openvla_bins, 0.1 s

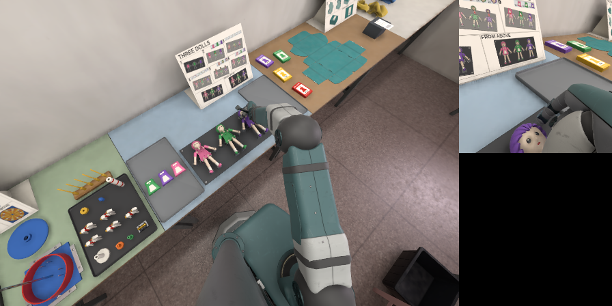R 75 -226 942, -44 19 88, 44 -81 40, 33, tips 15 14 124, 15 79 125, 7 45 63. Base. Head 53 66. Camera 1601, 0 -41 -91

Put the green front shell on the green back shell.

128 128 128 128 128 128 91 128 128 128 128 128 128 128 128 130 128 128 128 128 128
